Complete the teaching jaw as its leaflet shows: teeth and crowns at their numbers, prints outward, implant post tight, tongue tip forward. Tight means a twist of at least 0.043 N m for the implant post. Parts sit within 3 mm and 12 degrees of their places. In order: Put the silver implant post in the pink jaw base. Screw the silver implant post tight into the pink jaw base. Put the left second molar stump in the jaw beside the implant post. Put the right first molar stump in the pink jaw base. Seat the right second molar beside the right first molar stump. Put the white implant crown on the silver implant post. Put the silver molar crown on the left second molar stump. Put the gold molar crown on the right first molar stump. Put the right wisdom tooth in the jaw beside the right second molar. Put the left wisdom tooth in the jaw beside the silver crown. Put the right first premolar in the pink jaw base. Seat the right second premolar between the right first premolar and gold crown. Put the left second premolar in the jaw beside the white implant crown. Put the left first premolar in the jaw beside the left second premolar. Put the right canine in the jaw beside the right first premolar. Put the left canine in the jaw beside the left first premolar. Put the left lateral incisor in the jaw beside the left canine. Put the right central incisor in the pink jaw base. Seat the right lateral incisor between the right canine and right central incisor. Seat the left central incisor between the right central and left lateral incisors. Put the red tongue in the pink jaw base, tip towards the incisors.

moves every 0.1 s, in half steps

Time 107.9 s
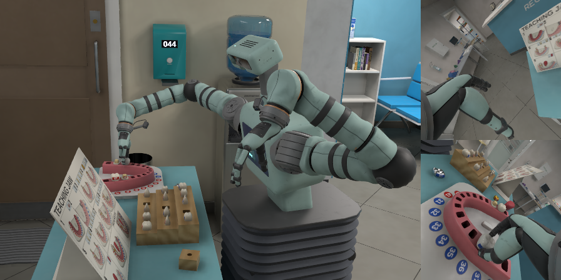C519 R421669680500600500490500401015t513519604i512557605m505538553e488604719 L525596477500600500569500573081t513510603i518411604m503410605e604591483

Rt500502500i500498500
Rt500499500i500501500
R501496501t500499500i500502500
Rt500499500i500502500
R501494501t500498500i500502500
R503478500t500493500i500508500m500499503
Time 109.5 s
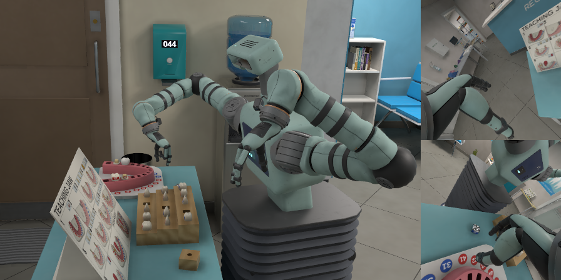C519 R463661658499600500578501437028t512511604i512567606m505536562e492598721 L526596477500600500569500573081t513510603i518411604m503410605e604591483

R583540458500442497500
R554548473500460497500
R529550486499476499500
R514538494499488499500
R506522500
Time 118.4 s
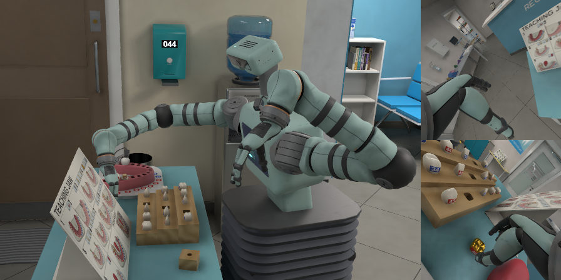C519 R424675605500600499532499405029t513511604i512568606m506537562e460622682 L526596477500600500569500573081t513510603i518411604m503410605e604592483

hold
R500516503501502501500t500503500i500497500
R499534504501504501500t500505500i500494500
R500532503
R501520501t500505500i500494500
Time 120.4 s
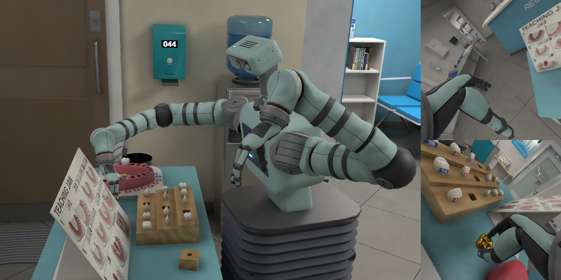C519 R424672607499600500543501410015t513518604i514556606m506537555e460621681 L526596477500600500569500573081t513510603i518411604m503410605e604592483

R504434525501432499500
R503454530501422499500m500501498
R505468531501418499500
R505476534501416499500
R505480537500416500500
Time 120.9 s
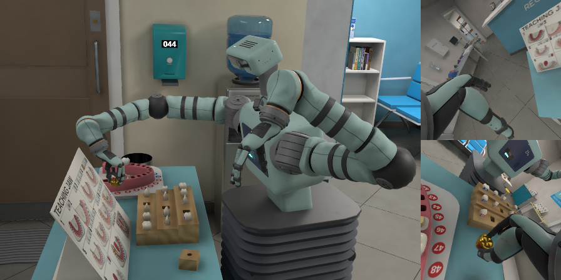C519 R424662615500600499593500463016t513518604i514556606m506538552e456609670 L525596477500600500569500573081t513510603i518411604m503410605e604592483

R505484539501416501500
R505488539503416500500
R505490539503416500500
R505494539503416500500
R507494541503416500500
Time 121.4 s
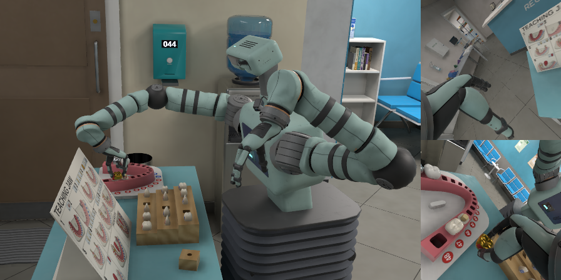C519 R425660626500600499591501541016t513518604i514556606m506538552e456598661 L526596477500600500569500573081t513510603i518411604m503410605e604592483

R507494541503416500500
R505496542503414500500
R504498541500416500500t503520494
R505498539500416500500
R505498539503416500500
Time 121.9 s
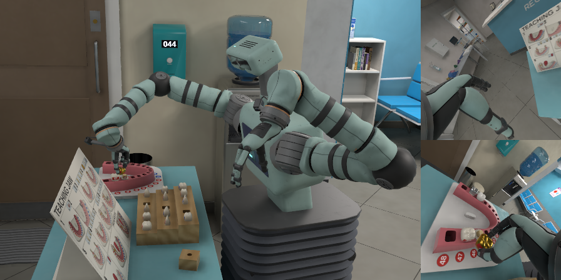C519 R426660636500600500534500594016t514518604i514556606m506538552e459587666 L526596477500600500569500573081t513510603i518411604m503410605e604592483

R505500537503418500500
R503502532500424500500
R504502528500432500500
R503504521500444500500
R502506515500458500500
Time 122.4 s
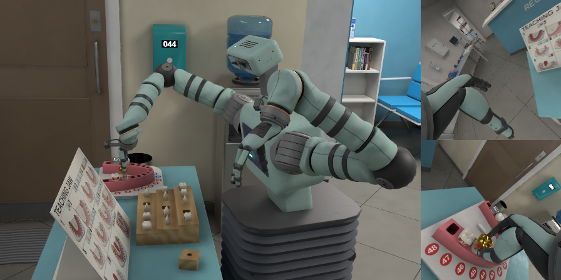C519 R427661643500600500470500595016t514518604i514556606m506538552e463581677 L526596477500600500569500573081t513510603i518411604m503410605e604592483

R502506510500472500500
R503506505500484500500
R502502504500494500500
hold
hold
hold
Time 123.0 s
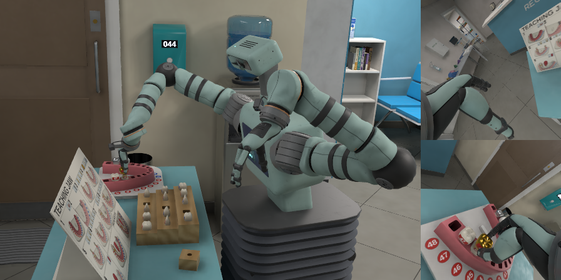C519 R427663644500600500460500592016t514519604i514556606m506538552e464581680 L525596477500600500569500573081t513510603i518411604m503410605e604592483

R501500501
R503502503
R503504503
R501506501
R501508501
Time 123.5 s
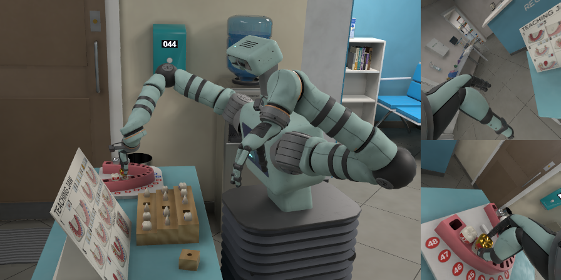C519 R427664644500600500460500592016t514519604i514556606m506538552e464581680 L526596477500600500569500573081t513510603i518411604m503410605e604592483

R501510501
R501510501
R501508501
R500508503
R500508503
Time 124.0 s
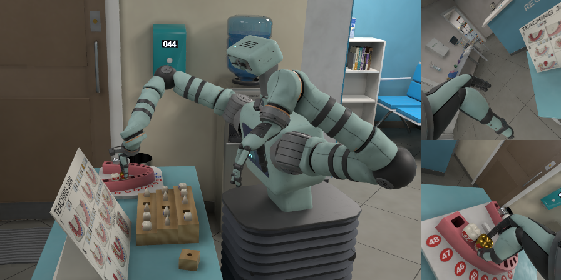C519 R427668644500600500460500592016t514518604i514556606m506538552e463583679 L526596477500600500569500573081t513510603i518411604m503410605e604592483

hold
hold
hold
R501498501500498500500t502513498i501488497
Rt500502500i500498500
Rt500499500i500501500
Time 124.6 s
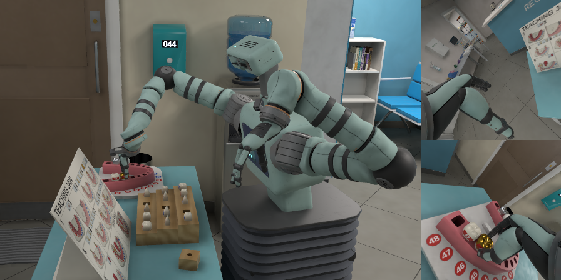C519 R427668644500600500459500591017t513518605i513556606m506538552e463584679 L526596477500600500569500573081t513510603i518411604m503410605e604592483

Rt500499500i501501500
Rt500498500i500502500
R501494501t500498500i500502500
R501480501t500494499i500508499m500499503
R504462496500496500500t500496500m500499505
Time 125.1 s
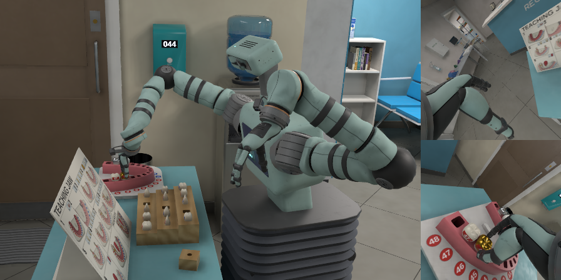C519 R427666644500600500459500591022t513515604i513560606m506538553e463583679 L525596477500600500569500573081t513510603i518411604m503410605e604592483

R515452465500482500500t500499500i500505500
R527450430500466500500m500500505
R536462406500456500500m499500505
R539478393499452499500
R540488389499454499500m500500503
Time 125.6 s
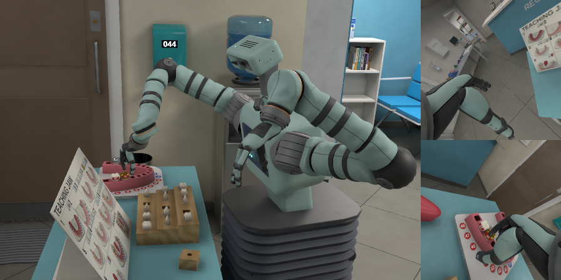C519 R434656624500600500432500574025t513513604i513565606m505537561e464575670 L526596477500600500569500573081t513510603i518411604m503410605e604592483

R542492390500456500500
R542494390499456499500
R543498388499456499500
R542500390497456500500
R540500389497456500500e501516426
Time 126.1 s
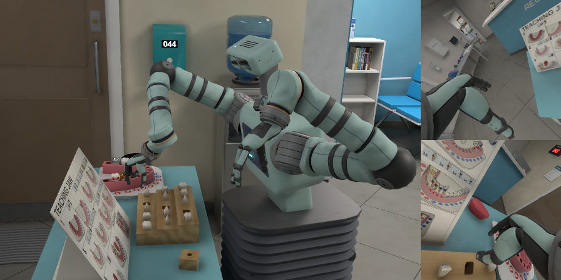C519 R446656593500600501408499539025t513513604i513565606m506537562e463575648 L526596477500600500569500573081t513510603i518411604m503410605e604592483

R540504389497456500500e504520426
R540508391497456500500e507522429
R539514399499456499500
R533520412499458499500
R524528433497466500500
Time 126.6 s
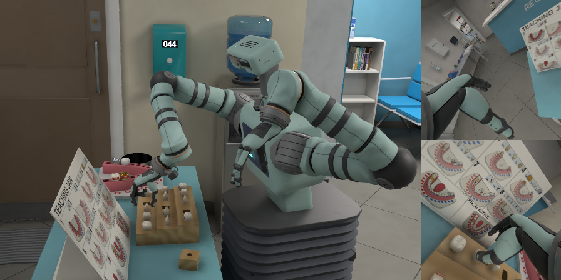C519 R456659564500600501400500499025t513513604i513565606m506537562e466580629 L526596477500600500569500573081t513510603i518411604m503410605e604591483

R516534458497476500500
R507530480497486500500
R501520496
R501510501
hold
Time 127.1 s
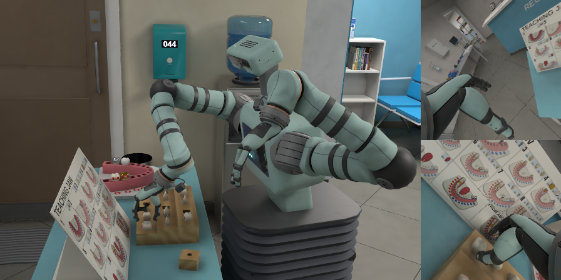C519 R458667558500600500401500487025t513513604i513565606m506537562e466586624 L525596477500600500569500573081t513510603i518411604m503410605e604591483

hold
R500496503
hold
hold
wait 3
R500512503t500505500i500494499
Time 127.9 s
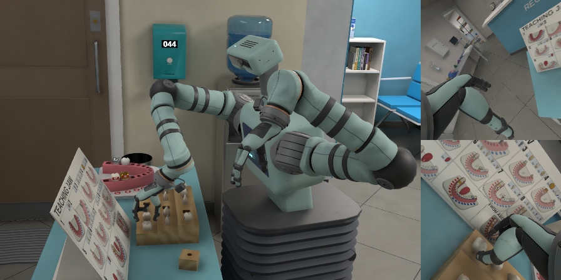C519 R458667558500600500401500487025t513514604i513565606m506537562e466586624 L526596477500600500569500573081t513510603i518411604m503410605e604591483

R500526503
R500522503i500494500
R500514503t500504500i500496500
R502506504t499504500i499496500
Rt499501500i499495500
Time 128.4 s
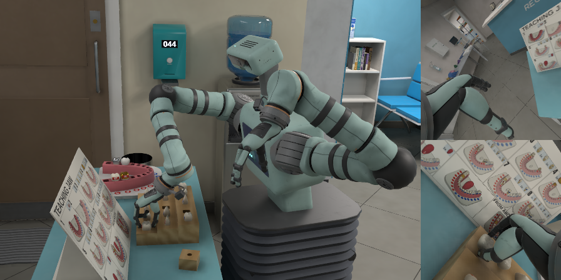C519 R458672558500600500401500487016t513519605i513558605m506537562e465589623 L526596477500600500569500573081t513510603i518411604m503410605e604591483

Rt500501500i500499500
Rt500506499i501494499
Rt501511497i502489497m500500497
Rt501514496i502487496
hold
Rt501514497i502486496m500500497
hold
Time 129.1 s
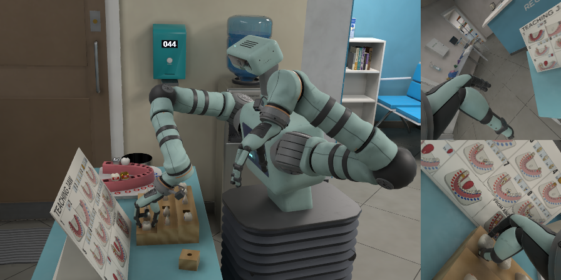C519 R458672558500600500401500487014t513520604i513556605m506537558e465589623 L526596477500600500569500573081t513510603i518411604m503410605e604591483

Rm500500497
R501494501
R501478501m500500498
R500456503
R502426507500510500500m500500498
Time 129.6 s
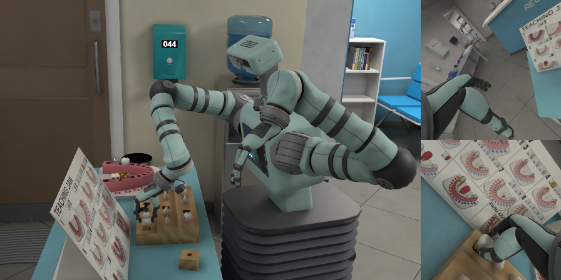C519 R458665558500600500401500488014t513520604i513556605m506537555e466586624 L525596477500600500569500573081t513510603i518411604m503410605e604591483

R502404513500524500500
R500408527500550500500e520450502
R497426543500576500500m500501498
R493448550500586500500
R488464553501588499500
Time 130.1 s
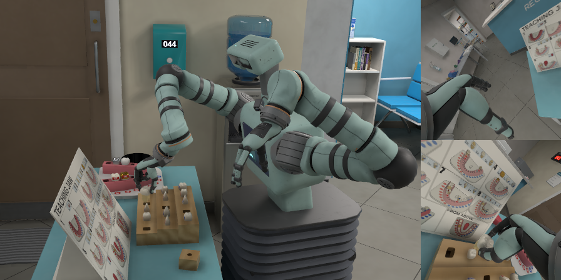C519 R457646567500600499412500547015t513520604i513556605m506538553e470573625 L526596477500600500569500573081t513510603i518411604m503410605e604591483

R483472555501588499500
R481478558500588500500
R479484559501588501500
R477488562503590500500
R474490562501590499500e480520522
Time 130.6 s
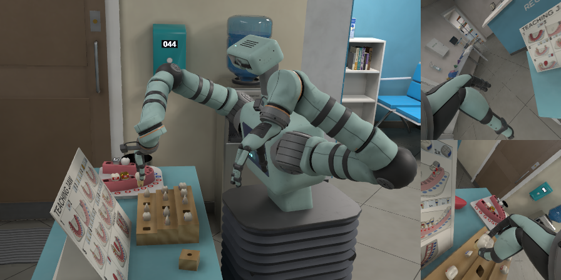C519 R450641583500600499476501597015t513520604i513556605m506538552e470573627 L526596477500600500569500573081t513510603i518411604m503410605e604591483

R472492561501588499500e475526531
R471494563501588499500
R470494564501586501500
R468496563501586501500
R467498561500586500500
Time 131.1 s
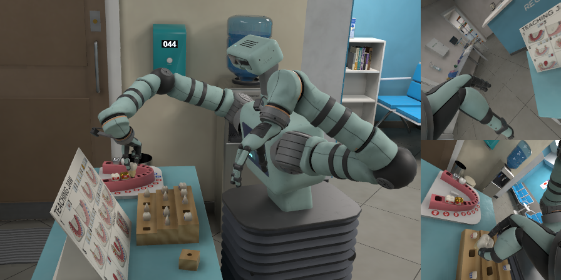C519 R441641599500600500557501582015t513520604i513556605m506538552e463579640 L526596477500600500569500573081t513510603i518411604m503410605e604591483

R465498563500586500500
R464500562500586500500
R464502562500586500500
R462504560500586500500
R461504559500586500500
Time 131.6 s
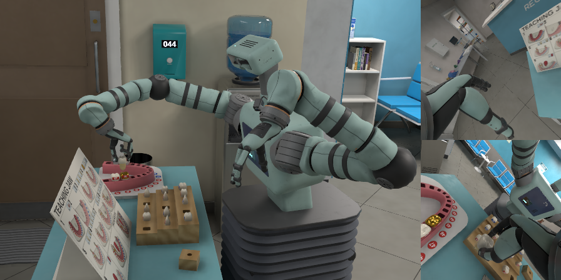C519 R430642615500600500599500513015t513520604i513556605m506538552e458589659 L525596477500600500569500573081t513510603i518411604m503410605e604591483

R462506557499586499500t502514496
R461508556499586499500
R459512555500586500500
R458518553500588500500
R459522549500586500500
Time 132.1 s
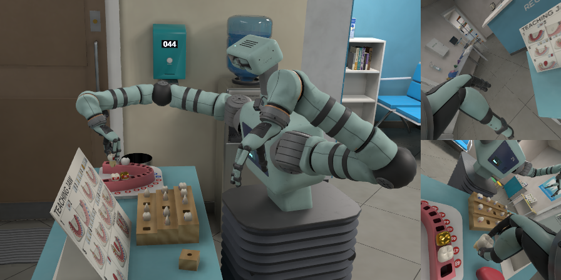C519 R418646630500600500576500435014t513520604i513556605m506538552e459599679 L525596477500600500569500573081t513510603i518411604m503410605e604591483

R461530543500580500500
R467538535499572501500
R476546524499554501500
R485548514500534500500
R493538505501518501500
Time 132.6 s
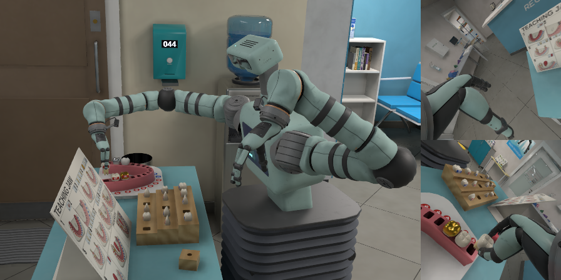C519 R411658637501600500533500406014t513520604i513556605m506538552e463607692 L526596477500600500569500573081t513510603i518411604m503410605e604591483

R499524501
R503510500
R503500500
hold
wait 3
R503496500
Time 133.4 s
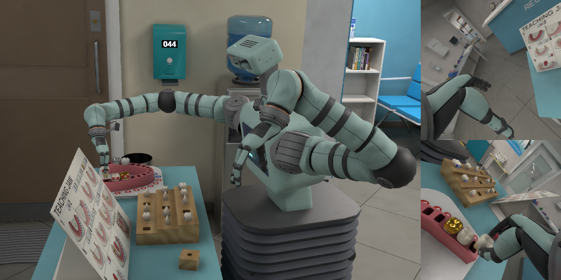C519 R410660637500600500532500405014t513520604i513556605m506538552e464609692 L525596477500600500569500573081t513510603i518411604m503410605e604591483

R504496498
hold
hold
hold
R501506501
R503516503
